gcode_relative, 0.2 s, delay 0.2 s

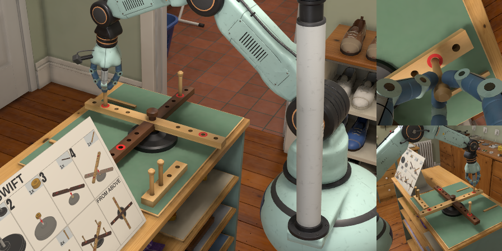R 634 -54 995, 14 -4 -99, 49 -87 10, 7, tips 0 -10 146, 11 6 146, -10 6 146. Base. Camera -315 1208 1863, 39 -74 -54, -88 -48 2

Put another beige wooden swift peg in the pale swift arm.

G91 G1 X0.0 Y0.0 Z0.0 A0.0 B0.0 C0.0 S9.0
M100 (thumb) 0.0 -11.9 5.2
M100 (index) 14.4 7.0 7.3
M100 (middle) -15.6 7.6 8.0
